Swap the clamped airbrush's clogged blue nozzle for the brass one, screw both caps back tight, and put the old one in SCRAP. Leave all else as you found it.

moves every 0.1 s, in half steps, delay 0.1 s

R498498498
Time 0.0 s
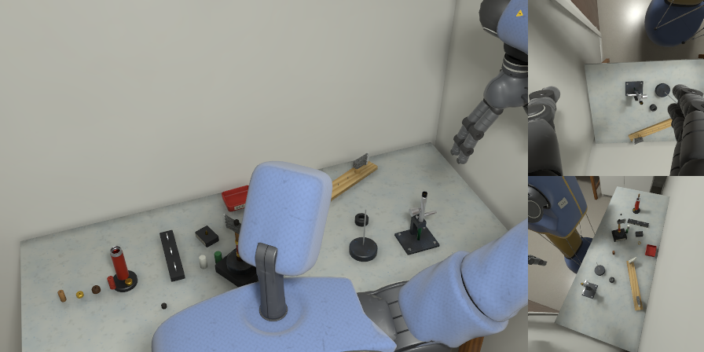C540 R612710517500600500402500480152t500408677i515590678m485590678e638623409

B500505502
B499516508
R492494497 B498531516
B497544522
B497552526
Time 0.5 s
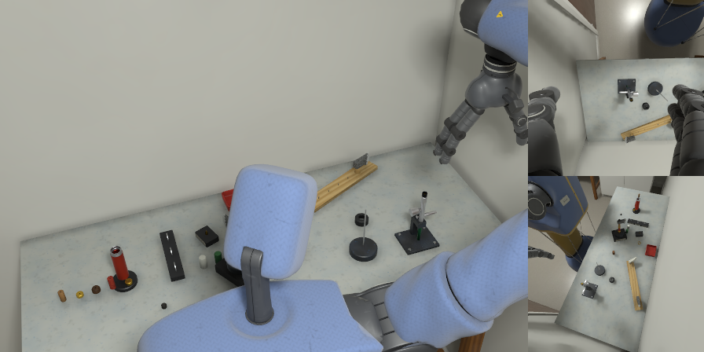C540 R599710519499600500403499477152t500408677i515590678m485590678e631623411

B497554527
B497550525
B497542521
B498530515
B499515508
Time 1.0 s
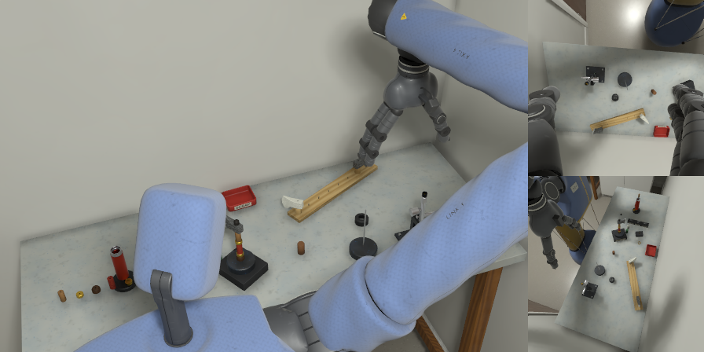C540 R561709520500600500405500468152t500408677i515590678m485590678e603623416

hold
hold
hold
hold
R493494495
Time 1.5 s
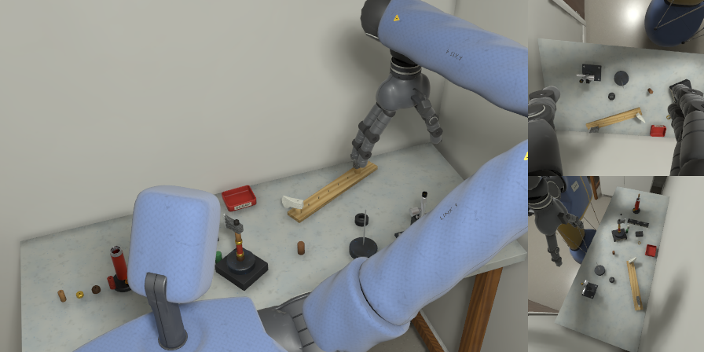C540 R559710521500600500405500467152t500408677i515590678m485590678e599623417

hold
hold
hold
hold
hold
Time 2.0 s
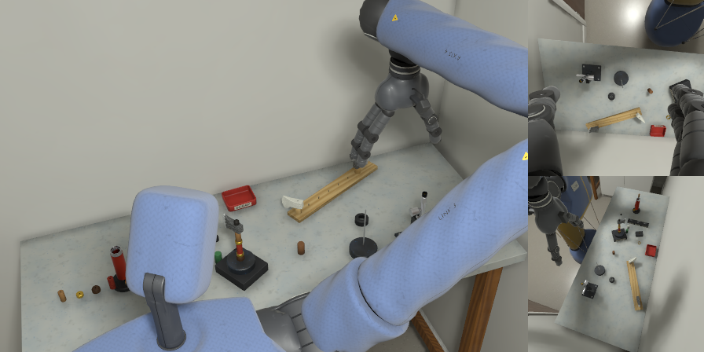C540 R559710521500600500405500467152t500408677i515590678m485590678e599623417

hold
hold
hold
R500500500500504500500t500502500i500498500m500498500e498498500
R504500503500510500500t500511500i500489500m500489500e488490496
R508502503500520500500t500512500i500488500m500488500e485486493
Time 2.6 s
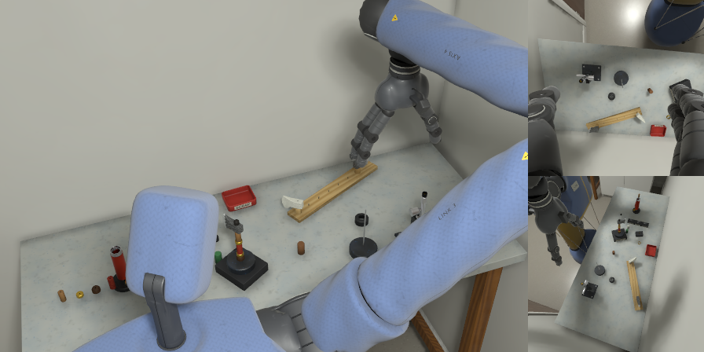C540 R559710521500600500405500469152t500409677i515590678m485590678e598623416

R511504506500528500500t500510499i500489499m500489499e494496499
R515506509502538500500t500508499i500490499m500490499
R518510511502546500500t500507500i500489500m500489500
R522512512500554498500t500506500i500488500m500488500
R524514514500556498500t500506500i500488500m500488500
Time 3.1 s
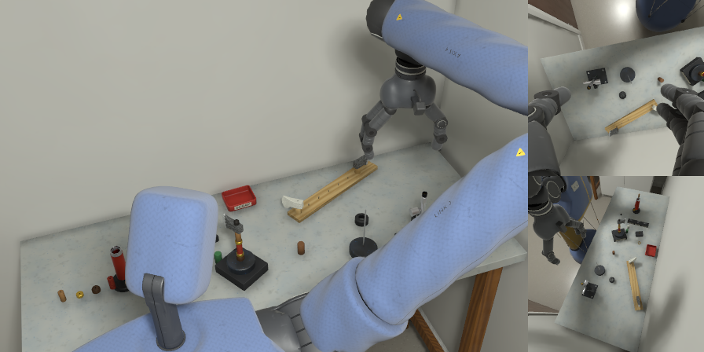C540 R563712524499600500400499499124t500425677i515571678m485571678e598623417

R524518516500556500500t500507500i500488500m500488500e517516519
R527522519500556500500t500508500i500488500m500488500e496496510
R529524519500556498500t500509500i500488500m500488500e498498512
R531526519500556498500t500509500i500488497m500488497e517516521
R533532522502556500500t500509500i500488491m500488491e532530526
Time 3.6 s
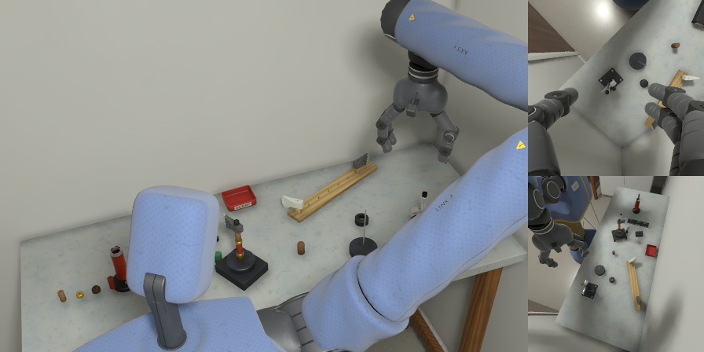C540 R571718529500600499414500551095t500436677i515553678m485553678e599624422

R535536522502558500500t500509500i500487486m500487486
R531538519502556498500t500509500i500488486m500488486e528530525
R527540519500556498500t500511496i500489491m500489491e505508521
R524540516500556498500t500512490i500490495m500490495e503508519
R520538511502556498500t500512485i500491498m500491498e521526518
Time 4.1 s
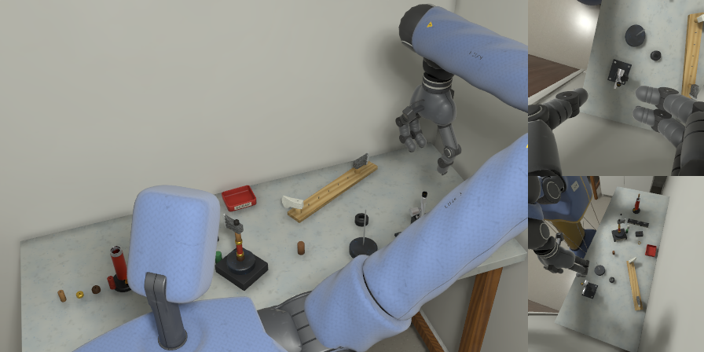C540 R580730536500600499453501588060t500450676i515533662m485533662e604629428

R519538509502558500500t500512486e534538518
R517536507502558500500t500510491i500496500m500496500
R510532504500556498500t500508496e514516512
R504528501500556498500t500506499e499498508
R500524498500554498500t500505500i500499500m500499500e507508507
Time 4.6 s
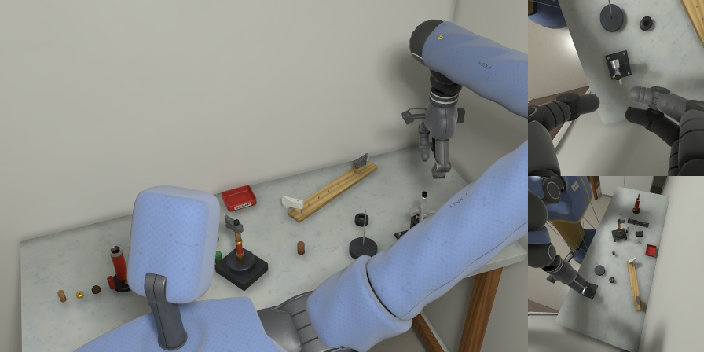C540 R585741539500600499506501600032t500469658i515523660m485523660e609636432

R501522496502550500500e521524508
R501520496502542500500t500505499i500498499m500498499
R501514496500532500500t500503500i500499500m500499500
R498510498500522500500t500502499i500497499m500498499
R496506497500514500500t500500501i500501501m500501501
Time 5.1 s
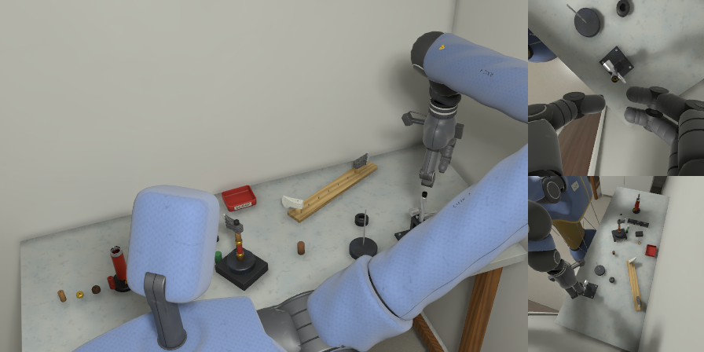C540 R586747539500600500548500588024t500476658i515522660m485522660e612639434

hold
hold
hold
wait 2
R497494495
hold
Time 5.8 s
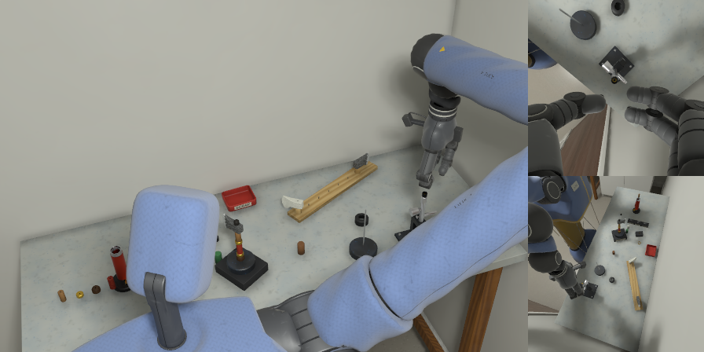C540 R585749539500600499553500585025t500476659i515523660m485523660e613640434

hold
hold
R496504497502498500500
R494514497
R492524497502498500500
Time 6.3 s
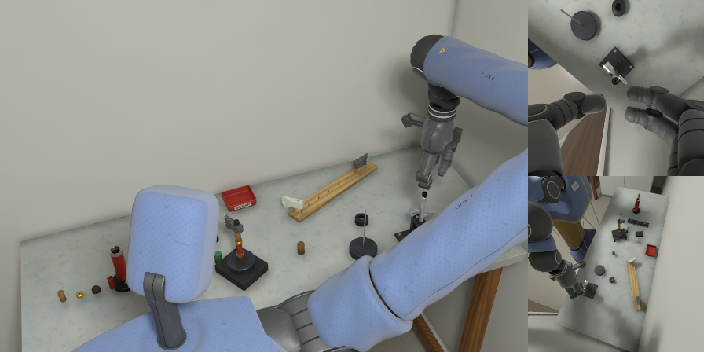C540 R585749539500600500552500585025t500476659i515523660m485523660e614640433

R492534497500496500500
R495542495
R496548497
R498548498e516526515
R499542496
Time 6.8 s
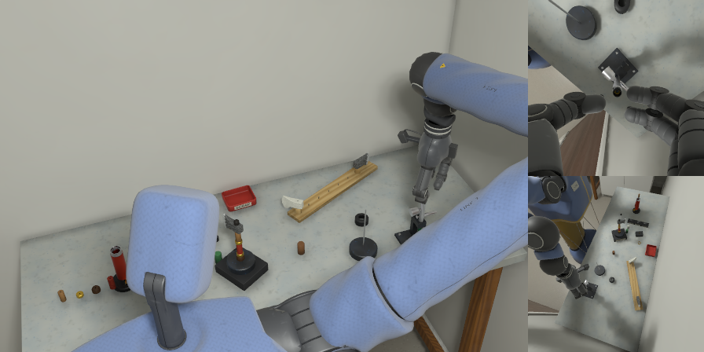C540 R584761538500600500551500586025t500476659i515523660m485523660e618646437

R499530496
R498520498
R498510498
hold
hold
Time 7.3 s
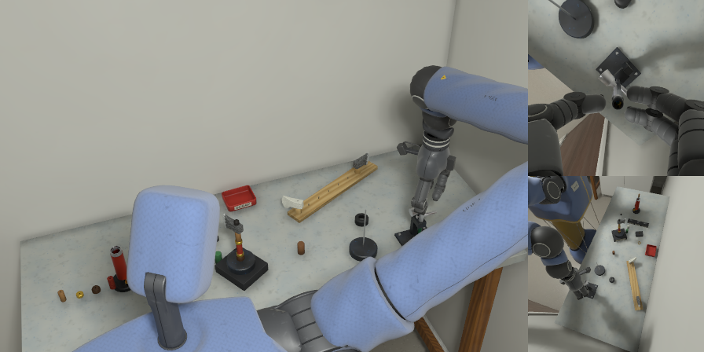C540 R584768538500600500551500586025t500476659i515523660m485523660e620650439

hold
R498494500t500505500i500495500m500495500
hold
Rt500505500i500494500m500494500
R498496498t500504500i500494500m500494500
Ri500494500m500495500
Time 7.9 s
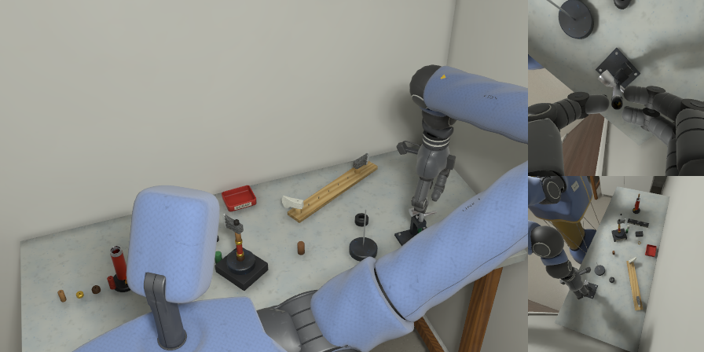C540 R584768539500600500551500586014t500481659i515517660m485517660e620650439

Rt500503500i500494500m500494500
Rt500504499i500500499m500494499
Rt500504500m500494500
Rt500503498i500495498m500497499
Rt500509494i500488495m500493496
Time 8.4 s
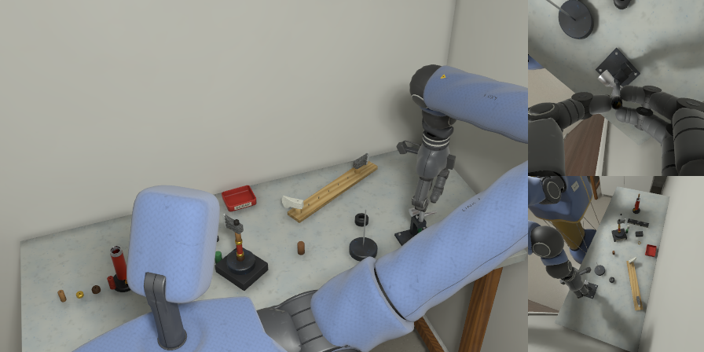C540 R584768538500600500551500586005t500485659i515515661m485509660e620650439

Rt500510493i500486494m500493495
R498496498500498500500t500507495i500489495m500496497
R498496498500490500500t500509495i500487495m500498499
R500496500500476500500i500487494m500499500
R500496500500448500500
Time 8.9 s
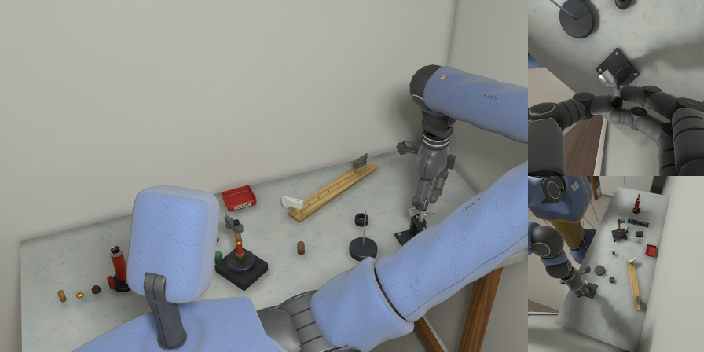C540 R584768539500600500548500588000t500486658i515514661m485503656e620650439

R500498502500420500500e487482506
R499498504500408500500t500511493i500485492m500497499
R497498504500408500500i500485492m500498499
R499498504500406500500t500512493i500484492m500498499e480478509
R497498506500404500500t500514491i500482490m500497498
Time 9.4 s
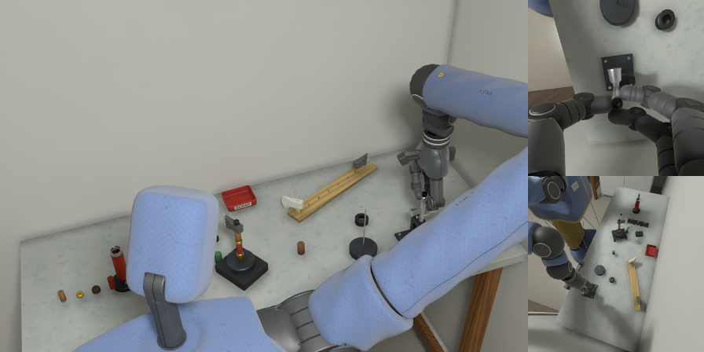C540 R584768540499600500471500596000t500486658i515514662m485501656e614643440

R493498503500402498500
R493498503502402500500e476476510
R491498503500402500500t500516490i500480489m500496498
R492498501500402500500t500518488i500478488m500495497
R492498501500402500500t500520486i500477486m500493495
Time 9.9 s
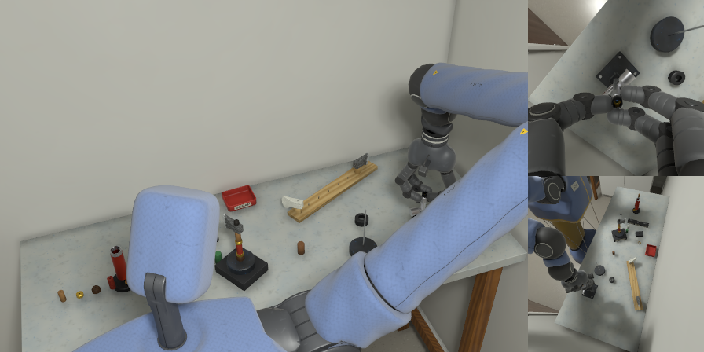C540 R583768541499600500410500543000t500486659i515514662m485500655e608636442

R490498498502402500500e474478510
R490498498502402500500t500521486i500475485m500492495
R490498496500404500500
R490500496500404498500
R491500494502402498500e470476509
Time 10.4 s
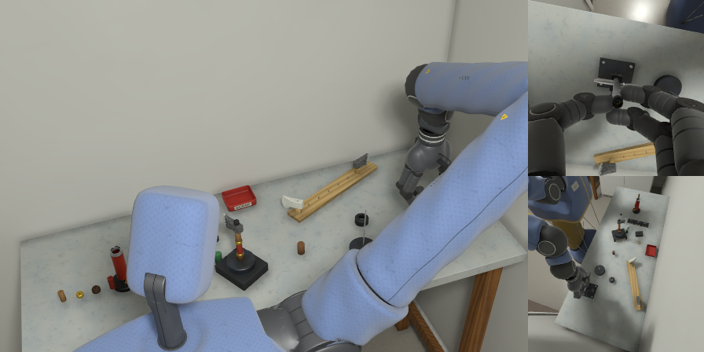C540 R582767541499600499412499453000t500486659i515515662m485498655e601629443

R491500494502402500500e470476507
R493500493500402500500e472480508
R493500493500402500500e474482508
R495500491502402500500e473480506
R495500491502402500500
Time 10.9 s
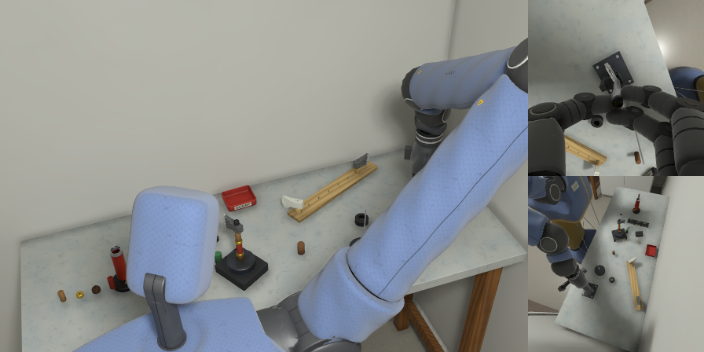C540 R581767540500600499495499400000t500487659i515515662m485498655e589620444

R497500491500404500500
R497500491500404500500t500521486i500473484
R499500494502404502500
R501500494502404502500
R501502494500406500500e495498505
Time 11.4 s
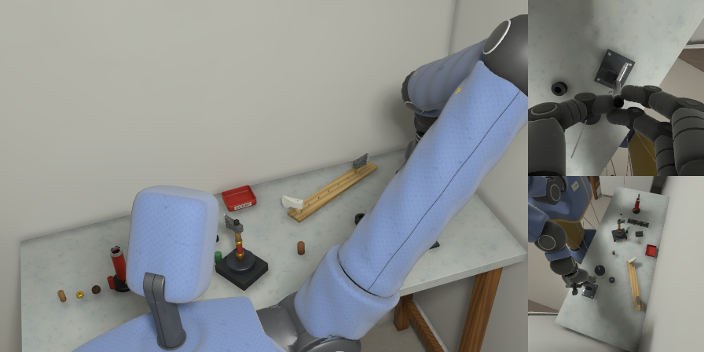C540 R581767538501600500571499429000t500487659i515516662m485498656e583615445

R503502496500408500500e508506503
R503502496500408502500t500516490i500478488m500494496e518512499
R504502499500418502500t500505497i500492497m500498499e544528493
R502502498500436500500t500499500i500501500m500501500e571546487
R500500500500474500500t500498500i500502500m500502500e577554488
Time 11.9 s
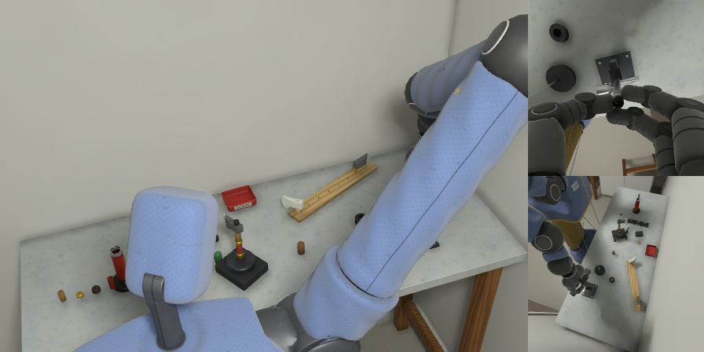C540 R582767538501600500600499507000t500487659i515515663m485499656e584616443

R498500500500516500500t500496500i500504500m500504500e566550493
R494498499500554500500t500496500i500505500m500505500
R492496497500582500500t500491500i500506499m500516502
R492496499500594500500t500494499i500502498m500516503
R494496501500596500500t500497499i500499498m500513503
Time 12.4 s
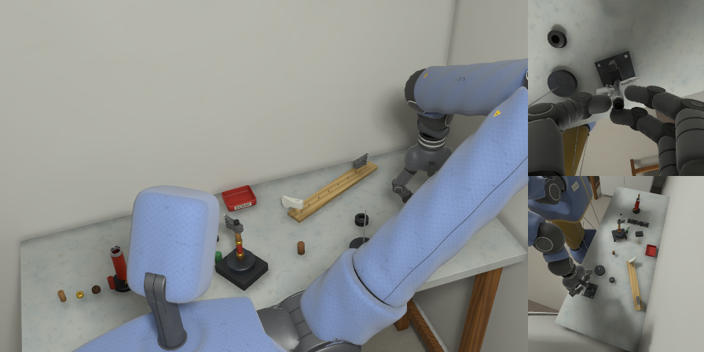C540 R581768538500600500597500475014t500479659i515521662m485509657e600628440

R494498501500594500500m500507502
R495498503500594500500t500501500
R495496503500594500500
R498496502500594500500
R497498504500594500500
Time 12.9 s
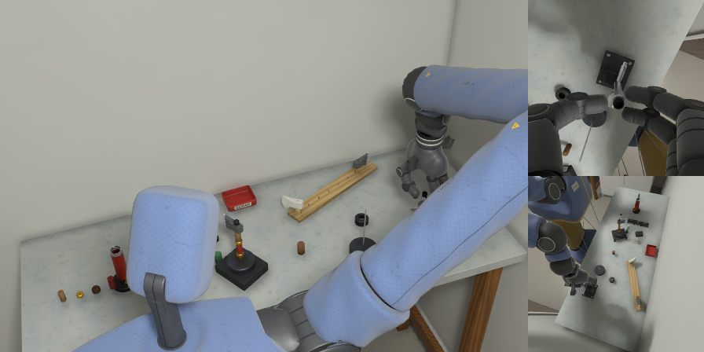C540 R580768539500600500540500408019t500479659i515520661m485519660e608636441

R497498504500596500500
R500498502500598500500e521526510
R502496502500598500500
R502496502500598500500
R504498503500598500500
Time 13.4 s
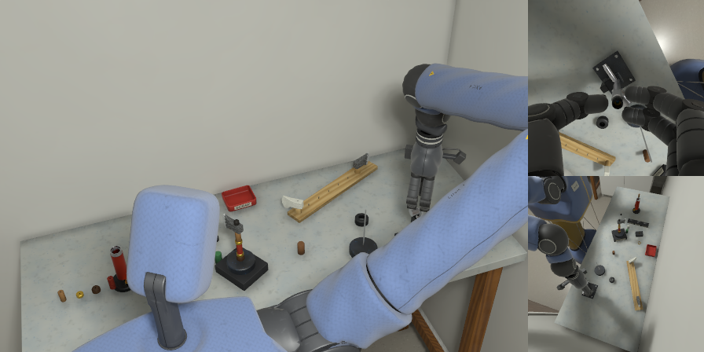C540 R581768541500600500459500409019t500479659i515520661m485519660e613641442

R504496503500594500500
R504496501500590500500e505508505
R502496498500588500500
R503496496500592500500
R505498497500598500500e520530501
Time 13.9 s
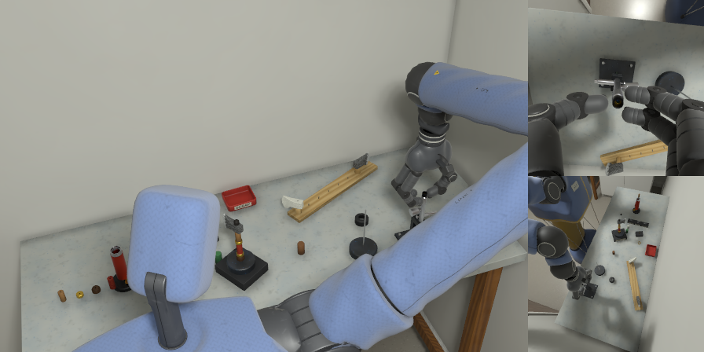C540 R582768542500600500403500475019t500479659i515520661m485519660e617646442

R507498495500598500500
R505496495500594500500
R503496494500594500500
R501498492500594500500
R501496492500594500500e516524499
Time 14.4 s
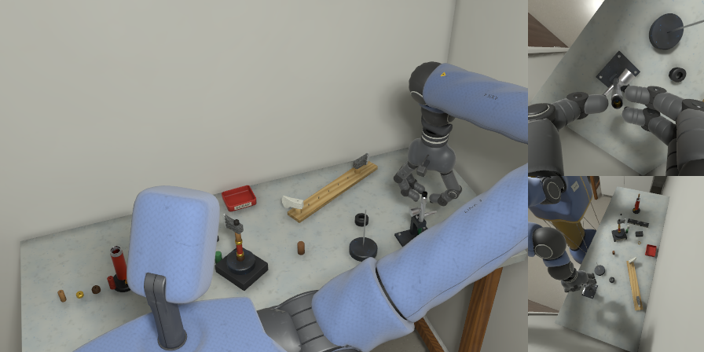C540 R584768541500600500422500562019t500479659i515520661m485519660e622654441

R501498492500594500500e514522500
R499496492500594500500t500502500i500498500m500499501e516524501
R497496491500592502500t500505500i500494500m500496501e516526501
R497498491500590500500t500505500m500495500e512520500
R497498491500580500500t500504500i500494500m500495500e490486498
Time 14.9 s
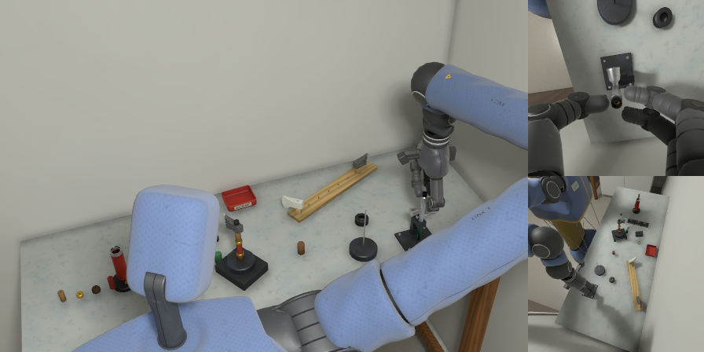C540 R584767539500600501500499600015t500481659i515518661m485518660e626660440

R497496493500562500500t500504500i500494500m500495500e468450495
R497494495500542500500t500498500i500500499m500495500e468450497
R497496495500524500500m500495500
R501498496500510500500m500495500
Rt500507496i500492496m500496497
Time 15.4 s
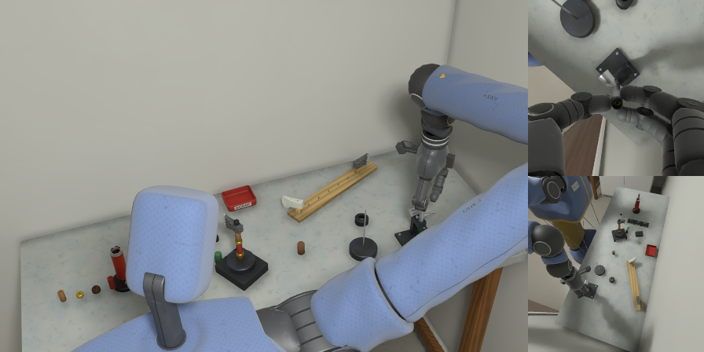C540 R583767539500600500549500587008t500483659i515515661m485510660e621651439

R498496498502500500500t500515492i500486494m500492494
R496496497t500521487i500481490m500487490
Rt500519488m500490493
R498496500500496500500t500518488i500479489m500494497
R498498500500486500500t500515491i500481491m500498500
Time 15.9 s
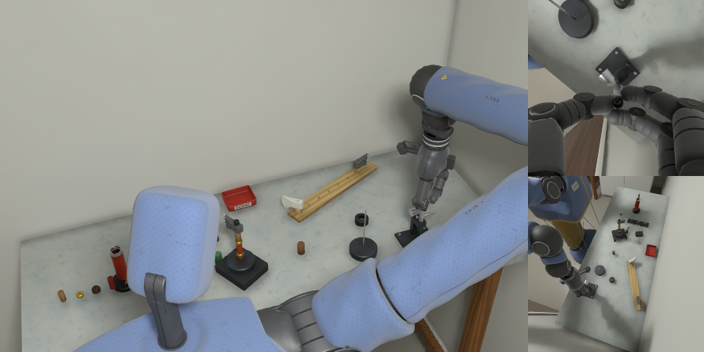C540 R584768538500600501551499586000t500486658i515515661m485500654e621652438

R500498502500466500500t500516490i500480490e493492505
R499498504500436500500t500518488i500478488m500495498
R499498504500414500500t500520486i500477487m500494496
R499498506500406500500e482478509
R497498506500404500500t500521486i500475486m500493496
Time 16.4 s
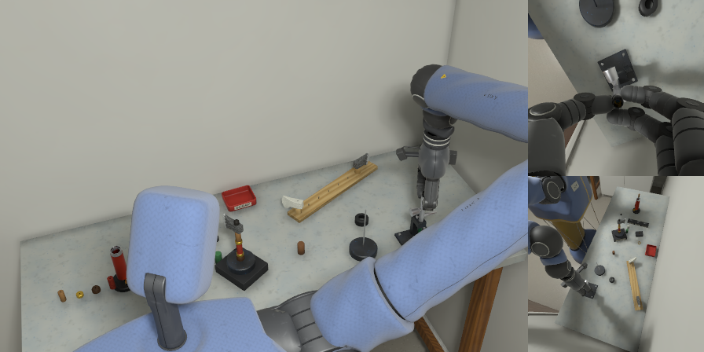C540 R584767539500600501509499600000t500487658i515515661m485499655e619648439

R495498505500404500500
R495498505500404498500
R493500505500402498500e475474514
R491500505500400500500
R491500503500400500500
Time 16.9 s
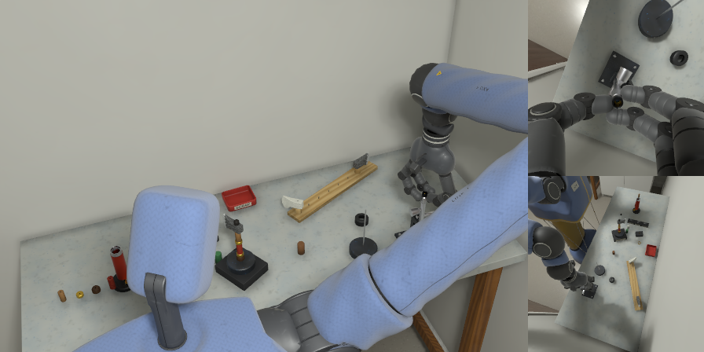C540 R584767541499600500420499561000t500487659i515515662m485498655e611639441

R490500500500402500500e474476512
R490500500500402498500e471472514
R490500498500400498500e474476512
R490500498500400500500e474478510
R490500496500402500500e474478508
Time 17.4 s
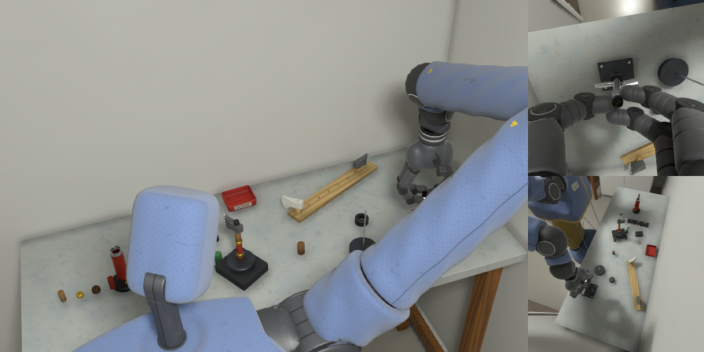C540 R582767541500600499402500481000t500487659i515515662m485498655e605633443

R491500494502402500500e474476508
R491500494502400500500
R491500492500402500500
R493502493500402500500
R493502493502400500500e470478507
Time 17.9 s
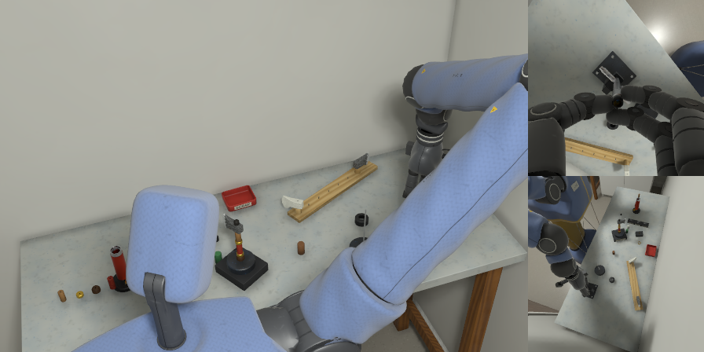C540 R581767541500600499456499410000t500487659i515515662m485498655e596625444

R495502491502400500500
R495502491500402500500
R497502491500402500500
R499502492502400500500
R501502492502402500500e472484508
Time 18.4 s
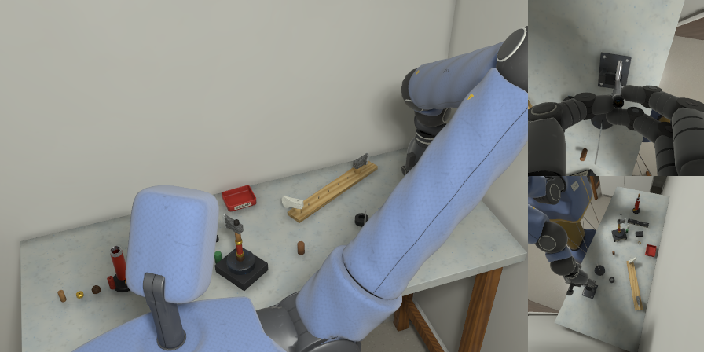C540 R581767539501600499546499411000t500487659i515516662m485499655e587618444

R501502494500404500500t500520486i500474484e472486510
R503502494500406500500e489496508
R503502496500404502500e504504503
R505502497500410502500t500511493i500484492m500496497e524516500
R504502499500422502500t500501500i500498500m500499500e556536491
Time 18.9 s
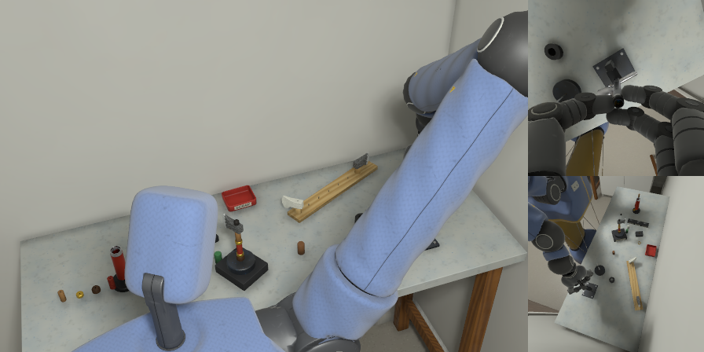C540 R582767538501600500598499482000t500488659i515516662m485499655e581614444

R502502498500450500500t500499500i500501500m500501500e575550488
R498502500500488500500t500497500i500503500m500503500e572552492
R496498499500528500500t500496500i500504500m500504500e557546497
R492496499500566500500t500494499i500507499m500512501
R490496498500588500500t500492500i500505499m500516503
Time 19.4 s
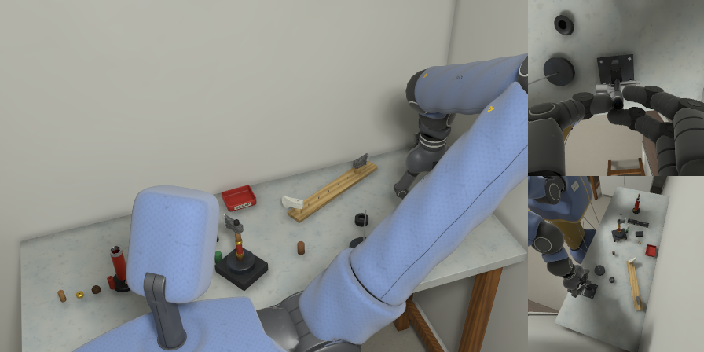C540 R582768538500600501600500509003t500484659i515518662m485501656e596625440

R492496499500594500500t500496499i500501498m500515503
R494496501500594500500t500499500i500498499m500510503
R496498501500596500500
R495498503500594500500
R495498503500594500500
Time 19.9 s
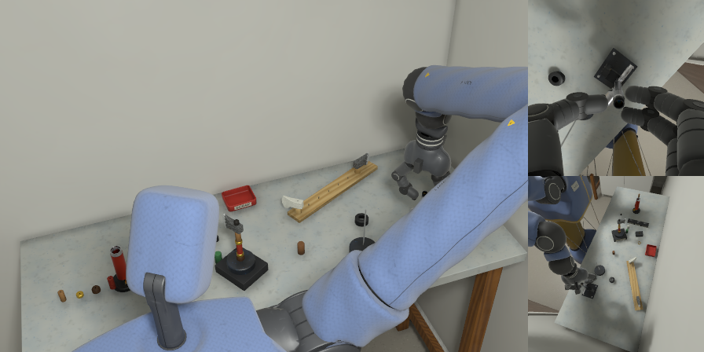C540 R581768539500600500564500423018t500479659i515520660m485519659e606633440

R497496504500594500500
R497496504500594500500e520526511
R500496502500596500500
R500498502500598500500
R502498502500598500500
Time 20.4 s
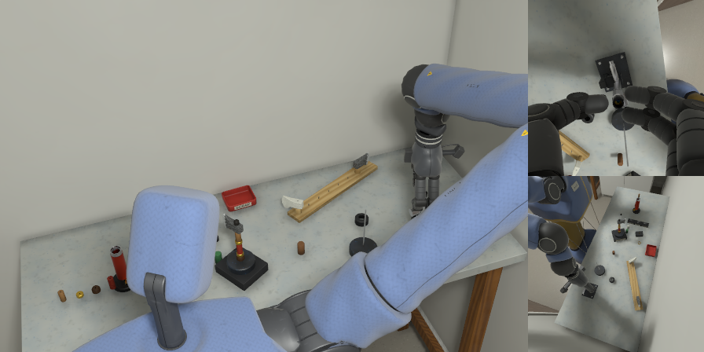C540 R580767540500600500488500401018t500479659i515520660m485519660e611639441

R504498503500598502500
R504496503500598500500
R504496501500594500500e509514508
R502496500500588500500e501502506
R502496498500590500500
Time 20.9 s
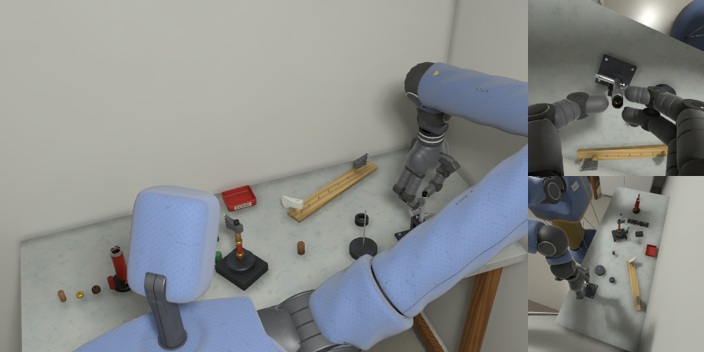C540 R582767542500600500409500458018t500479659i515520660m485519660e616645442

R505498497500594500500
R507498495500596500500
R505496495500596500500e518526501
R503496494500596500500
R501496494500594500500
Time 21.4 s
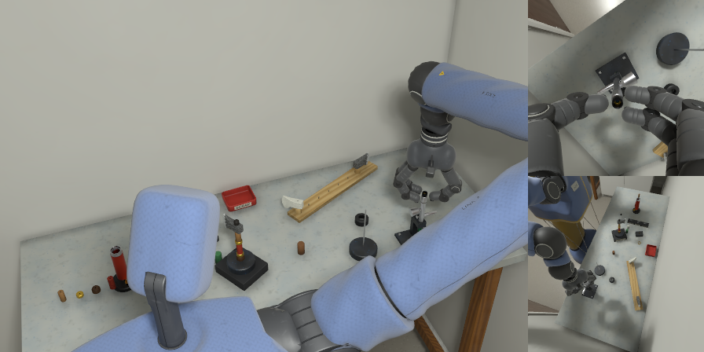C540 R583767541500600500407499537018t500479659i515520660m485519660e620651441

R501498494500594500500
R503498492500594500500e516526499
R502498490500594500500e514524498
R500496490500594500500t500507500i500495500m500496501e514524498
R497496491500592500500e514524500
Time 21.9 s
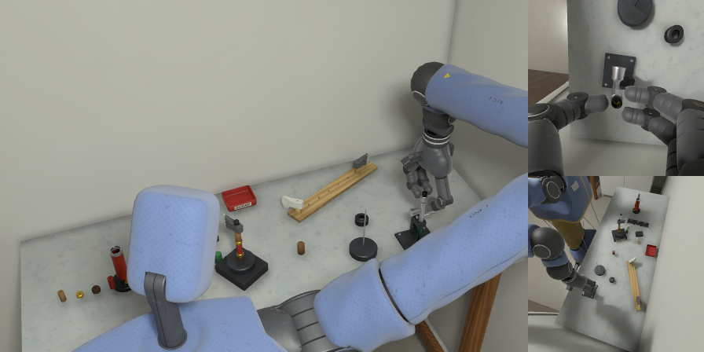C540 R584768540500600501472499596018t500479659i515520660m485519660e625658440

R497498491500586500500i500495500m500495500e494490497
R497498493500572500500t500504500i500495500m500495500e468448495
R495494495500556500500t500498500i500499500m500495500e468450495
R494494497500536502500m500495500
R498498498502518502500m500495500
